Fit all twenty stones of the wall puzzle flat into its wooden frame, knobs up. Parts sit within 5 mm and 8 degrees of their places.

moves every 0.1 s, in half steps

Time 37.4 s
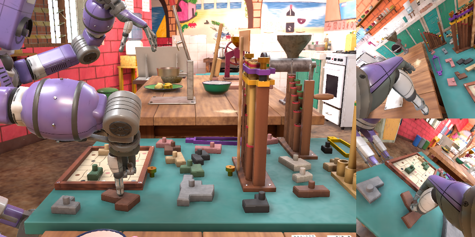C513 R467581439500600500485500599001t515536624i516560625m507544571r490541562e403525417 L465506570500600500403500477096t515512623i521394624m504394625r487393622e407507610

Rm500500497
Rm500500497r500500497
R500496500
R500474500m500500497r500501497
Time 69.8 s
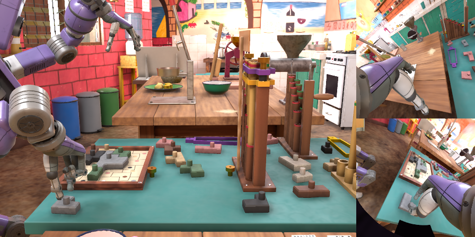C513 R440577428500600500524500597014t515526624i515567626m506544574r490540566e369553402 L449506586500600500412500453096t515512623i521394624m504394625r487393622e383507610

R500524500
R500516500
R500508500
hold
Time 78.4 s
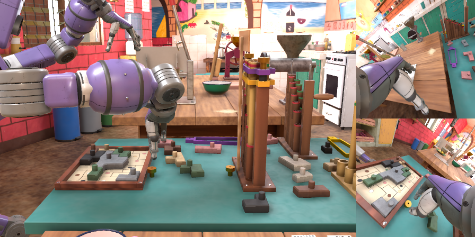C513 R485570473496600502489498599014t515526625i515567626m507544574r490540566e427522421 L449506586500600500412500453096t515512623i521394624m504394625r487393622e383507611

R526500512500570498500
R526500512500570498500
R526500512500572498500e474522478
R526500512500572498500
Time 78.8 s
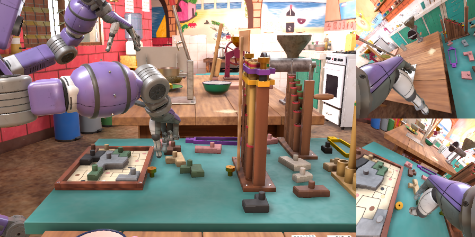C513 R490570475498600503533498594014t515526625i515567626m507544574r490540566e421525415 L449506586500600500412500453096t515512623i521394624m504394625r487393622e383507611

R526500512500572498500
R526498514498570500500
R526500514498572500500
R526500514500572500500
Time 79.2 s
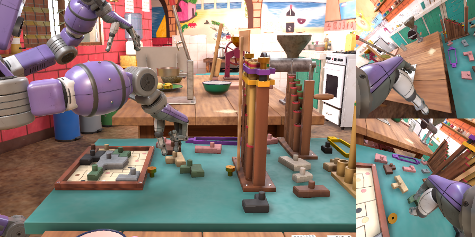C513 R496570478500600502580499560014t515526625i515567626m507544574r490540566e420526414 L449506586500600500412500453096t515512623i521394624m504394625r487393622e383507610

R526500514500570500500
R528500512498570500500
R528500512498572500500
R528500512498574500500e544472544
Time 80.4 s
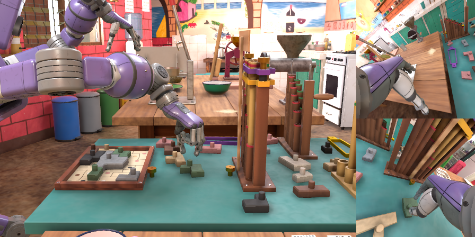C513 R508573484500600500587500451014t515526625i515567626m507544574r490540566e439514438 L449506586500600500412500453096t515512623i521394624m504394625r487393622e383507611

hold
R500510502
R500520502
R500526500
R500526500
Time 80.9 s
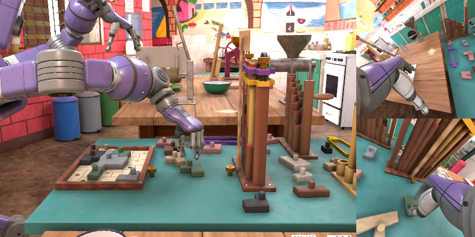C513 R508577485500600500587500451014t515526625i515567626m507544574r490540566e439515438 L449506586500600500412500453096t515512623i521394624m504394625r487393622e383507611

R500522500
R500518500
R500510500
hold
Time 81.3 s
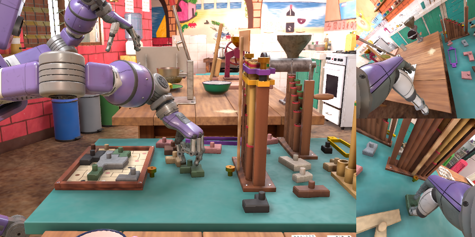C513 R508580485500600500587500451014t515526625i515567626m507544574r490540566e440516439 L449506586500600500412500453096t515512623i521394624m504394625r487393622e383507611

hold
Rt500507500i500495500
hold
Ri500494500
Rt500505500i500494500
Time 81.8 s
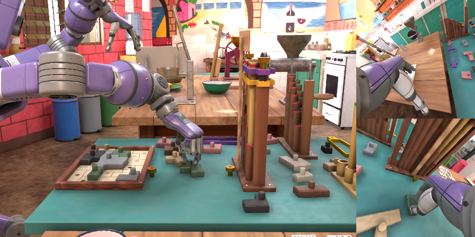C513 R508580485500600500587500452006t515532625i515563626m507544574r490540566e440516439 L449506586500600500412500453096t515512623i521394624m504394625r487393622e383507611

Rt500505500i500494500
Rt500501500i500497500
Rt501505498i501494498m500499499
Rt501510496i502490496m500500497r500500497
Rt501514495i502487495
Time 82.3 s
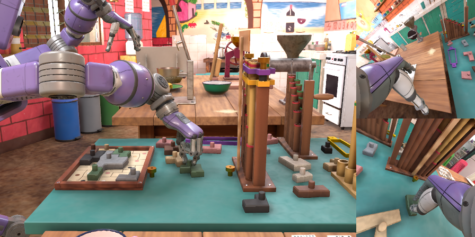C513 R508580485500600500587500451003t515533625i516559626m507544573r490540565e440516439 L449506586500600500412500453096t515512623i521394624m504394625r487393622e383507611

Rm500500497r500500497
Rt501514496i502487496m500500497r500500497
Rm500500497
Rm500500497r500500497
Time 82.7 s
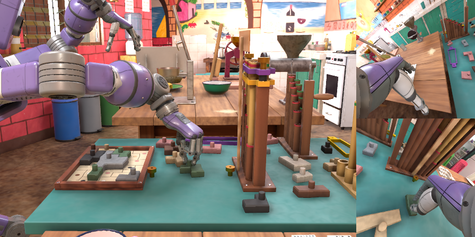C513 R508581485500600500587500451002t515534624i516558626m507544569r490540561e440516439 L449506586500600500412500453096t515512623i521394624m504394625r487393622e383507611

hold
Ri502487495m500500497r500501497
R500486500
R500460500
R496438502500490500500m500500497r500501498
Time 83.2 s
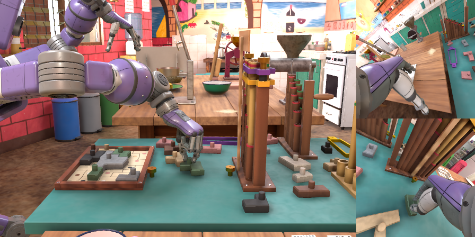C513 R508579485500600500587500452002t515534624i516558626m507544566r490541558e439515438 L449506586500600500412500453096t515512623i521394624m504394625r487393622e383507611

R484428502500472500500
R474444502500452500500
R468470504500438500500m500501499r500501499
R464492506500432500500
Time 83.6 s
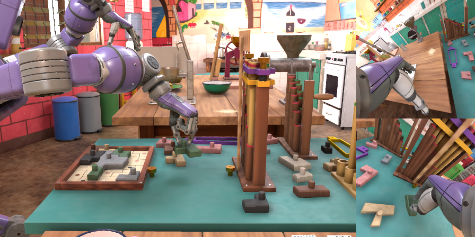C513 R504566485500600500598500481002t515534624i516558626m507545563r490542556e433514429 L449506586500600500412500453096t515512623i521394624m504394625r487393622e383507611

R462498506500430500500
R464498506500430500500
R464500506500430500500
R464500506500430500500
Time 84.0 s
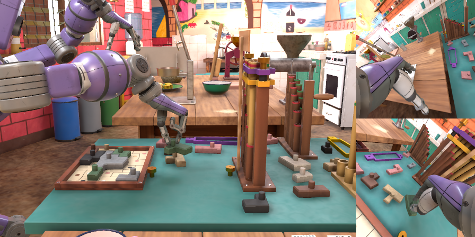C513 R496566486501600500595500532002t515534624i516559626m507545563r490543556e425520420 L449506586500600500412500453096t515512623i521394624m504394625r487393622e383507611

R464500506500430502500
R462498506500430502500
R464498504500430500500
R464500504500430500500
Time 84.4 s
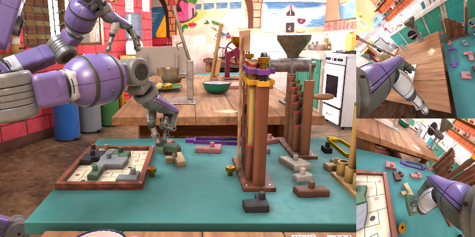C513 R489566487500600500572500570002t515534624i516559626m507545563r490543556e421523416 L449506586500600500412500453096t515512623i521394624m504394625r487393622e383507611

R464500506500430500500e502506498
R462500506500428500500e508504504
R462500506500428502500
R464498506500428502500
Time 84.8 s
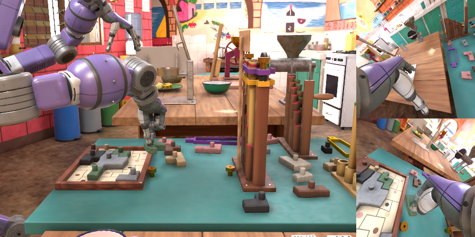C513 R480566488500600500522500598002t515535624i516559626m507545563r490543556e422524416 L449506586500600500412500453096t515512623i521394624m504394625r487393622e383507610

R464498506500428500500
R462500506500428500500t502513496
R462500506500430500500
R462498506500428500500
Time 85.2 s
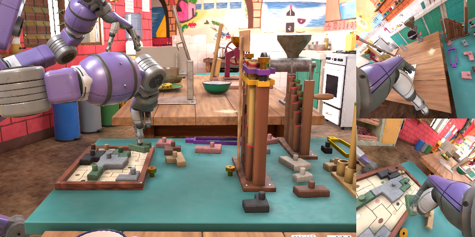C513 R472566489500600500470500595002t515534624i516559626m507545563r490543556e427521421 L449506586500600500412500453096t515512623i521394624m504394625r487393622e383507610

R464498506500430500500
R464500506500428500500
R464500506500430500500e528490532
R462500506498430502500e526492532
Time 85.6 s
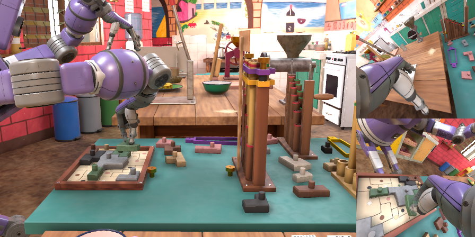C513 R465566490501600500431500573002t515534624i516559626m507545563r490543556e432518427 L449506586500600500412500453096t515512623i521394624m504394625r487393622e383507610

R462500506498430502500e524490532
R464498508500430500500e520492528
R464498506500430500500
R462500506500430500500
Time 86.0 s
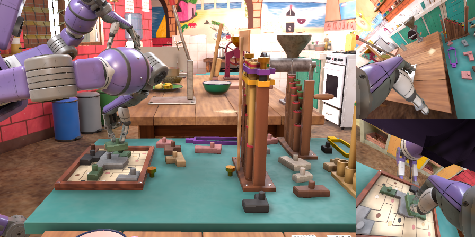C513 R456566492500600500403500523002t515534624i516559626m507545563r490543556e436517433 L449506586500600500412500453096t515512623i521394624m504394625r487393622e383507610

R462500506500430500500
R464498506500430500500
R464498506498430502500
R464498508498432500500e512474532
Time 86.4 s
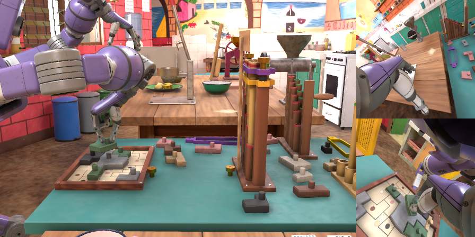C513 R449566493500600500404500472002t515534624i516559626m507545563r490543556e439514439 L449506586500600500412500453096t515512623i521394624m504394625r487393622e383507610

R462498508500430500500e506458532
R464502506500434500500e500450528
R466510504500438502500e502466526
R476520504500454502500
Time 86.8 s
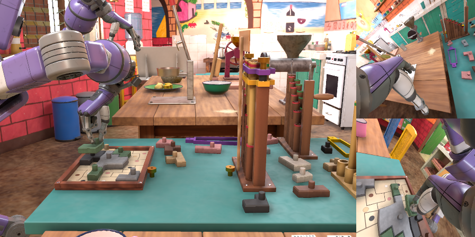C513 R442567494501600500425500434002t515534624i516559626m507545563r490543556e440506445 L449506586500600500412500453096t515512623i521394624m504394625r487393622e383507610

R486534502500474502500
R494532500500490500500
R498516500
hold
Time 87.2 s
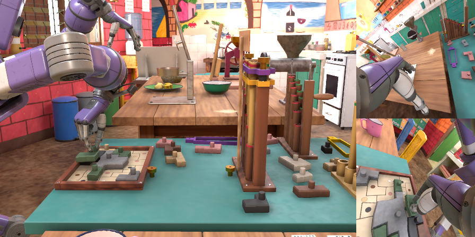C513 R439573494500600500438500421002t515534624i516559626m507545563r490543556e441507447 L449506586500600500412500453096t515512623i521394624m504394625r487393622e383507610

hold
hold
R500502500498500504500
R500506500496498506500
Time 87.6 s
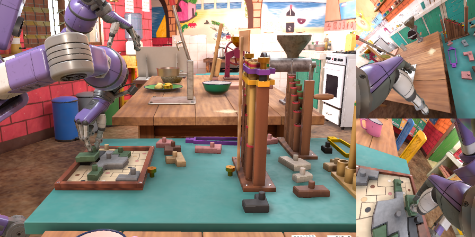C513 R439573494498600499438498421002t515534624i516559626m507545563r490543556e442507448 L449506586500600500412500453096t515512623i521394624m504394625r487393622e383507610

R500508500498498506500
R500510500
R500510500
R500510500
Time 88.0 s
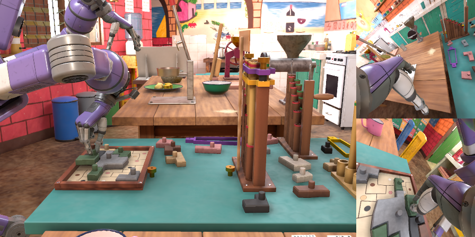C513 R439575494496600499439497421002t515534624i516559626m507545563r490543556e442508449 L449506586500600500412500453096t515512623i521394624m504394625r487393622e383507610

R500510500
R500512500
R500510500
R500510500t503513496
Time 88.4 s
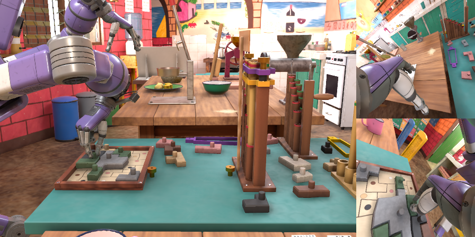C513 R439578494497600499439497421002t515534624i516559626m507545563r490543556e443509449 L449506586500600500412500453096t515512623i521394624m504394625r487393622e383507610

R500510500
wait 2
Ri502488496
Rt501506498i501494498
Rt500499500i500501500
hold
Rt500498500i500501500
Rt500498500i500502500
Rt500497500i499503500
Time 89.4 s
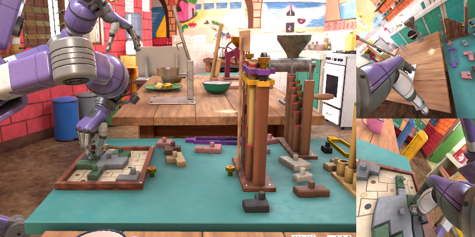C513 R439579494497600499439497421006t516532625i516561626m507545563r490543556e443510449 L449506586500600500412500453096t515512623i521394624m504394625r487393622e383507610

Rt500497500i499503500
Rt500498500m500500503r500499504
Rm500499506r500499505
Rm500499504r500500506
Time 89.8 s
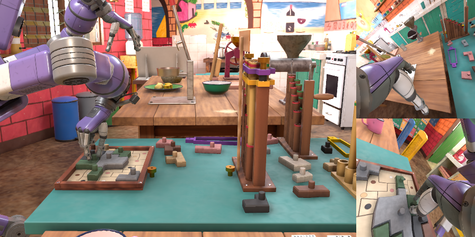C513 R439579494497600499439497421010t515529625i515564626m507545564r490542557e443510449 L449506586500600500412500453096t515512623i521394624m504394625r487393622e383507610

Rm499499506r500499506
Rt500501500m499500504r500499505
Rm499501504r500498504
Rm500500502r500499502
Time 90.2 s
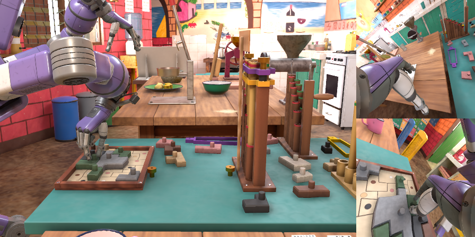C513 R439579494497600499439497421009t515530625i515564626m506544571r490541565e443510449 L449506586500600500412500453096t515512623i521394624m504394625r487393622e383507610

Rm500500502
R502488500500502500500
R504466500500504500500m500500502
R520454504500518500500t500496500i500503500
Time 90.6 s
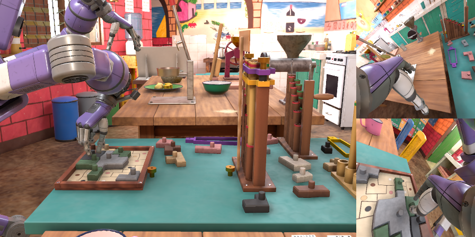C513 R440574494497600499437497423009t515530625i515564626m506544574r490540566e442508449 L449506586500600500412500453096t515512623i521394624m504394625r487393622e383507610

R542462506500540498500
R560476508500556498500
R568490508500564498500
R568498510500564500500
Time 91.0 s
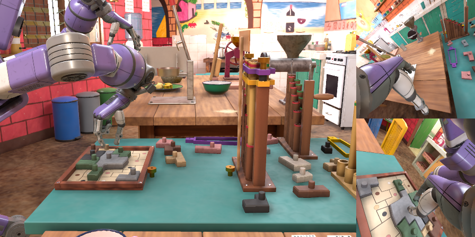C513 R452570496497600500411497455014t515526625i515566626m506544574r490540566e442507448 L449506586500600500412500453096t515512623i521394624m504394625r487393622e383507610

R568500510500564498500
R568500508500564498500
R566502508500564498500
R568502508498564498500
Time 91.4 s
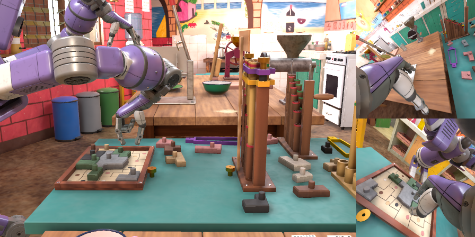C513 R467570498498600501400498501014t515526625i515566626m506544574r490540566e443509451 L449506586500600500412500453096t515512623i521394624m504394625r487393622e383507610

R568500510498564498500
R570500510500566498500
R566500510500564498500
R566500508500564498500
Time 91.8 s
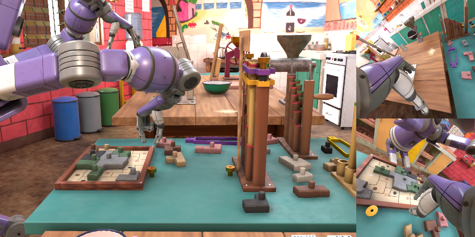C513 R481570501498600501412498548014t515526625i515566626m506544574r490540566e445512454 L449506586500600500412500453096t515512623i521394624m504394625r487393622e383507610

R568500510498564498500e506520508
R564502510498560498500e508528504
R558504508500554498500e506524502
R546512506500544498500e504520502
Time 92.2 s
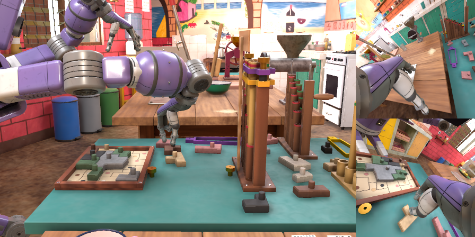C513 R494571503499600500440499580014t515526625i515566626m506544574r490540566e447517456 L449506586500600500412500453096t515512623i521394624m504394625r487393622e383507610

R532518506500530498500e504518502
R518516502500516498500e504514500
R508508500500506498500
hold
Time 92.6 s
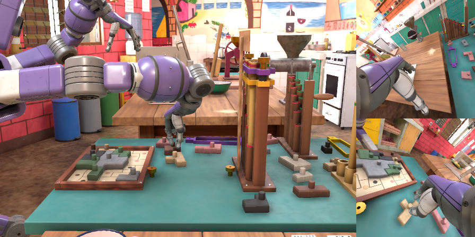C513 R498573503500600500449500586014t515526625i515566626m506544574r490540566e447520456 L449506586500600500412500453096t515512623i521394624m504394625r487393622e383507610

hold
R498502500500500500500
R500510500
R500520500
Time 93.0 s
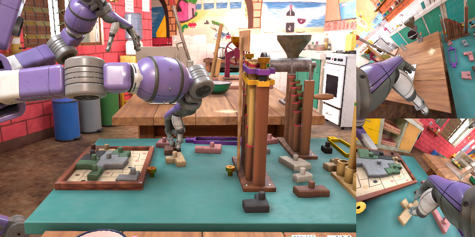C513 R498574503500600500449500586014t515526625i515566626m506544574r490540566e447520456 L449506586500600500412500453096t515512623i521394624m504394625r487393622e383507610

R500526500
R500528500
R500524500
R500516500
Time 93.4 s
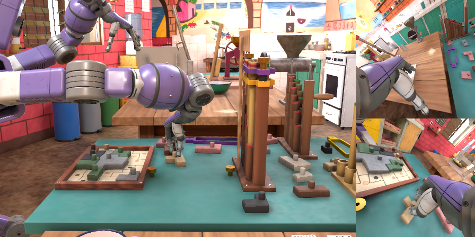C513 R498580503500600500449500586014t515526625i515566626m506544574r490540566e448522456 L449506586500600500412500453096t515512623i521394624m504394625r487393622e383507610

hold
hold
R500500500t500504500i500495500
Rt500507500i501493500
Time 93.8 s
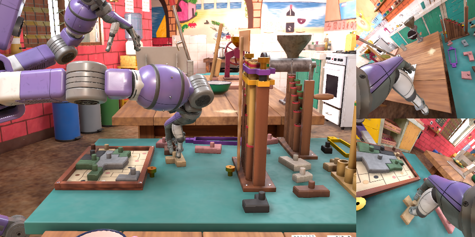C513 R498581503500600500449500586012t515528625i515565626m506544574r490540566e448523456 L449506586500600500412500453096t515512623i521394624m504394625r487393622e383507610

Ri501493500
Rt500506500i501493500
Rt500505500i501493500
Rt500502499i500496499
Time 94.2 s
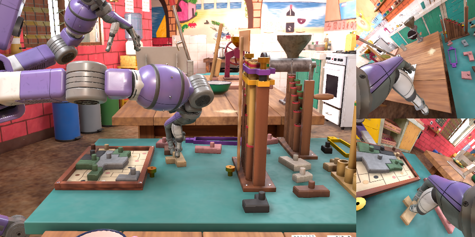C513 R498580504500600500449500586004t515533625i516559627m506544574r490540566e448523456 L449506586500600500412500453096t515512623i521394624m504394625r487393622e383507610

Rt500507498i501492497m500499499r500500499
Rt501512496i502488495m500500497r500500497
Rt501514495i502487495
Rt501515495i502486495m500500497r500500497
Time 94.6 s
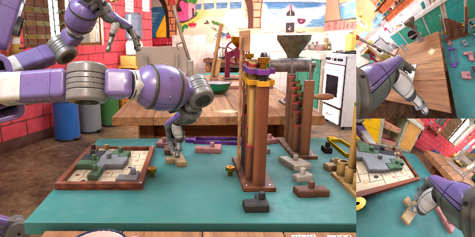C513 R498581503500600500449500586002t515533624i516557626m506544572r490540563e448523456 L449506586500600500412500453096t515512623i521394624m504394625r487393622e383507610

Rm500500497r500500497
Rt501514496m500500497
Rm500500497r500500497
R500496500
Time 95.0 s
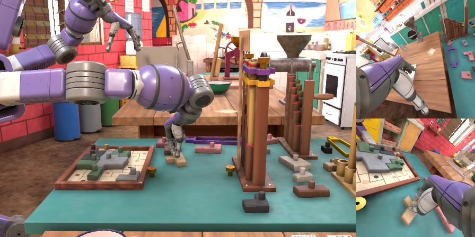C513 R498581503500600500449500586002t515533624i516557626m506544568r490540560e448523456 L449506586500600500412500453096t515512623i521394624m504394625r487393622e383507610

R500474500m500500497r500501497
R496448498
R470432482500506500500
R442432462500510500500m500500497r500501498
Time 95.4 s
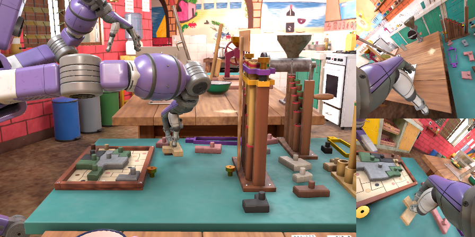C513 R496572502500600500450500586002t515533624i516557626m506544566r490541558e446518452 L449506587500600500412500453096t515512623i521394624m504394625r487393622e383507610

R414454439500516500500
R396482431500518500500
R396504433500518502500t502514496m500501498r500501499
R408516441502516502500
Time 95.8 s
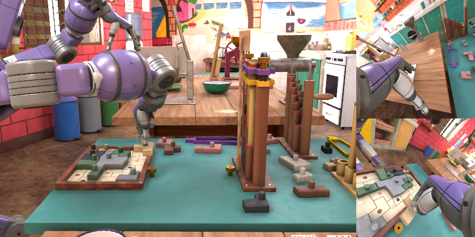C513 R474567487501600500462500593003t515533624i516557626m506545563r490542556e430519425 L449506586500600500412500453096t515512623i521394624m504394625r487393622e383507610

R442530462
R474536482500504502500
R492526494
hold
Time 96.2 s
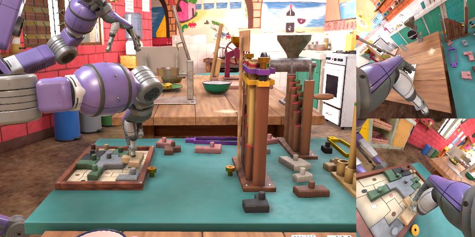C513 R468573483500600500465500594003t515533625i516558626m506545562r490543555e423524417 L449506587500600500412500453096t515512623i521394624m504394625r487393622e383507610

hold
hold
hold
R498502500500498494500
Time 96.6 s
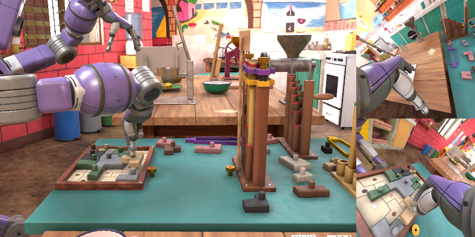C513 R468573483500600500465500594003t515533625i516558626m506545562r490543555e423524417 L449506586500600500412500453096t515512623i521394624m504394625r487393622e383507610

R498504500500496488500
R498506500500496490500
R500508502
R500512500
